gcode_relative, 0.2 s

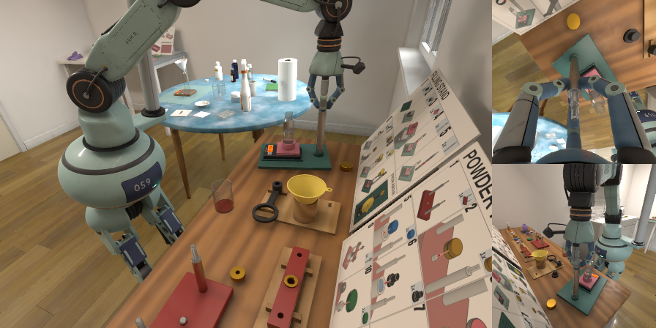R 514 341 177, 0 0 -100, -68 -73 0, 15, tips 0 -15 145, 15 8 145, -14 7 145. Base. Camera 766 -400 463, -50 69 -53, 83 56 -6

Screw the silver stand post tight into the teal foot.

G91 G1 X0.0 Y0.0 Z0.0 A0.0 B0.0 C0.0 S0.9
M100 (thumb) 0.0 -6.4 3.5
M100 (index) 6.9 4.8 5.9
M100 (middle) -7.3 3.8 6.1
